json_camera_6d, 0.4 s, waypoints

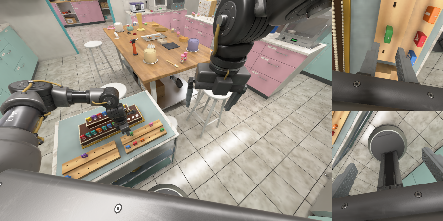R 129 -19 344, 0 64 77, 99 10 -9, 110. L -249 136 711, 0 64 77, 50 66 -55, 29. Camera 750, 0 -64 -77
{"right": {"position": [0.129, -0.019, 0.344], "rotation": [0.135, -0.758, 0.638, 0.991, 0.103, -0.087], "gripper": 0.110}, "left": {"position": [-0.249, 0.136, 0.711], "rotation": [0.863, -0.387, 0.324, 0.505, 0.663, -0.553], "gripper": 0.029}}

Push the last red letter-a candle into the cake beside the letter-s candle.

{"right": {"position": [0.130, -0.019, 0.344], "rotation": [0.136, -0.759, 0.637, 0.991, 0.104, -0.087], "gripper": 0.110}, "left": {"position": [-0.202, 0.181, 0.689], "rotation": [0.864, -0.387, 0.323, 0.504, 0.659, -0.558], "gripper": 0.029}}
